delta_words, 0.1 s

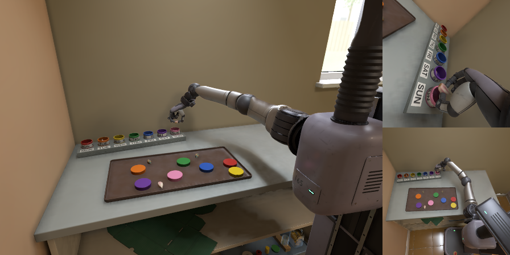R -79 370 1065, 0 100 -1, -99 0 12, 6, tips 14 25 90, 15 51 91, 6 37 56, -8 35 50. Base. Camera 461, 0 35 94, 100 0 0

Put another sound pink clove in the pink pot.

R left 13 down 6 away 18 tipaway 1 cw 5 close 6t500503499i500497499m500500500r500500500 B500500500
